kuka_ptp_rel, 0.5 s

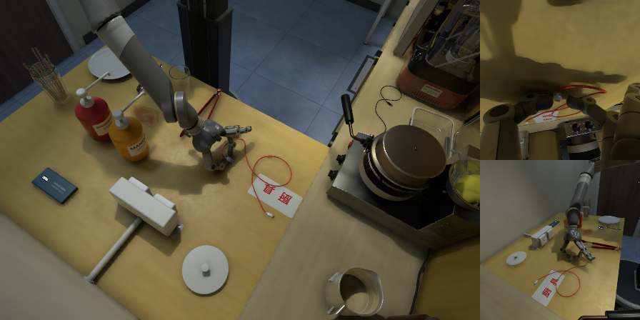R joints -1 88 47 88 -44 22 -141, 447 482 14, -20 56 -80, -98 -8 20, 21, tips 0 -23 158, 30 122 159, 0 21 160, -30 122 159. Torso joints 924. Camera 898 743 902, -45 -21 -87, -52 85 6

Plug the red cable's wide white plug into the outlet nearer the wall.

PTP_REL {A1 0.03, A2 0.41, A3 -0.01, A4 -0.33, A5 -0.14, A6 0.04, A7 -0.21}
